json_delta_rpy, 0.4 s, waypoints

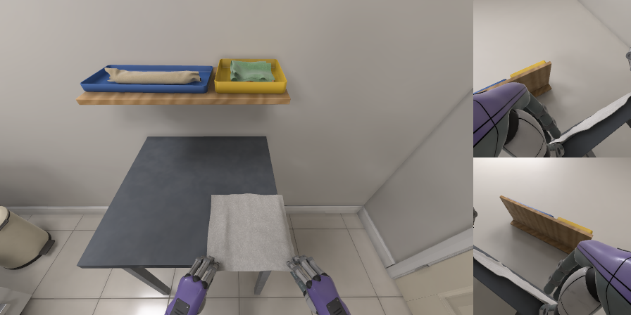R 301 -152 10, 75 35 -56, 51 23 83, 14, tips 15 33 124, 21 62 126, 4 62 125, -12 59 122. L 301 62 10, 75 -35 -56, -51 23 -83, 8, tips 16 -37 124, 21 -59 125, 4 -61 125, -13 -59 121. Base. Head 0 45. Camera 166 0 561, 71 0 -70, 0 -100 0

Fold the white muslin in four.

{"right": {"position": {"x": 0.0, "y": 0.0, "z": -1.0}, "grip": 0.00, "thumb": {"thumb_x": 1.6, "thumb_y": 15.9, "thumb_z": -4.7}, "index": {"index_x": -1.0, "index_y": -9.8, "index_z": -3.0}, "middle": {"middle_x": 0.0, "middle_y": -4.7, "middle_z": -1.5}, "ring": {"ring_x": 0.0, "ring_y": -3.6, "ring_z": 0.0}}, "left": {"grip": 0.10, "thumb": {"thumb_x": -1.0, "thumb_y": 2.0, "thumb_z": 1.0}, "index": {"index_x": 0.7, "index_y": -1.9, "index_z": 0.7}, "middle": {"middle_x": 0.0, "middle_y": 1.0, "middle_z": 0.0}, "ring": {"ring_x": 0.0, "ring_y": -1.0, "ring_z": 0.0}}, "base": {"forward": 0.2, "left": 0.0, "turn_left": 0.0}, "head": {"pan": 0.0, "tilt": -0.5}}
